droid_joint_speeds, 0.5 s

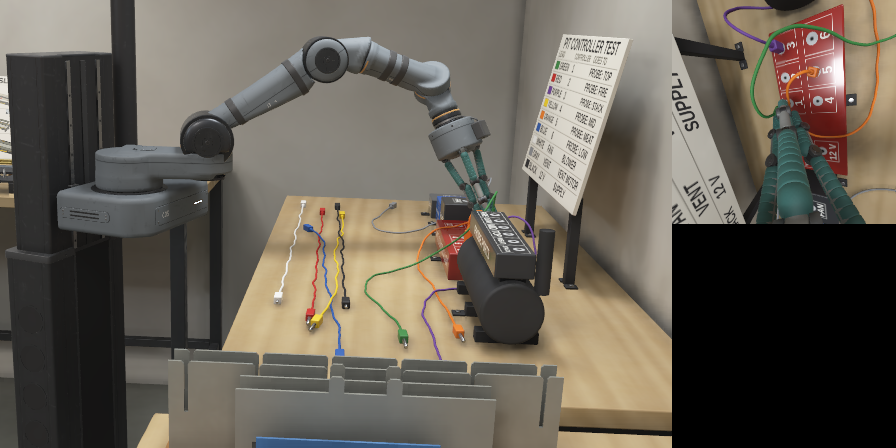R joints -24 -6 48 61 -43 61 69, 751 264 968, 48 -13 -87, -61 -76 -23, 17. Torso joints 725. Base. Camera 1033 -1457 1347, -33 92 -23, 94 34 3

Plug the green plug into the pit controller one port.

[0.01, 0.00, 0.02, 0.05, 0.00, -0.08, 0.07, 1.00, 0.000, 0.000, 0.000, 0.000]
